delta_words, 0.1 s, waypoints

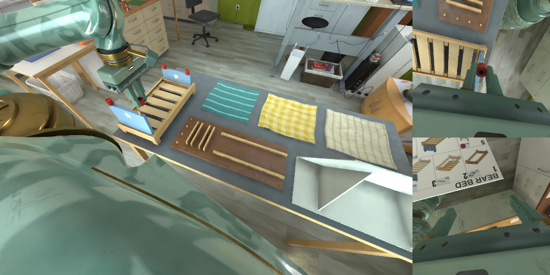R 605 159 19, 10 94 -32, 93 -20 -31, 110. L -204 307 344, 1 100 -1, -39 -1 -92, 19. Base. Head 37 56. Camera 544, 0 83 56, 100 0 0

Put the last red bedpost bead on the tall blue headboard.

R up 1 ccw 1 L left 15 down 2 away 2 tipaway 1 tipleft 1 close 19 B499500500 E499500
